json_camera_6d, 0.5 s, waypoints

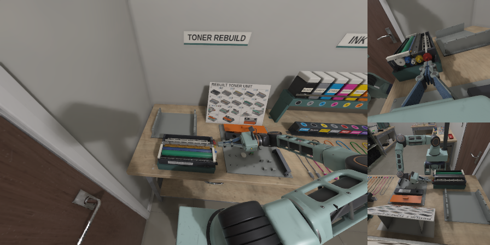R 221 128 727, -96 15 25, 7 -70 72, 0. Base. Camera 1560, 0 -71 -70
{"arm": {"position": [0.221, 0.128, 0.727], "rotation": [-0.277, -0.703, -0.655, 0.074, -0.695, 0.715], "gripper": 0.000}, "base": [0.000, 0.000, 0.000]}

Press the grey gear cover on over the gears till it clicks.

{"arm": {"position": [0.206, 0.128, 0.727], "rotation": [-0.278, -0.703, -0.655, 0.074, -0.695, 0.715], "gripper": 0.000}, "base": [0.000, 0.000, 0.000]}
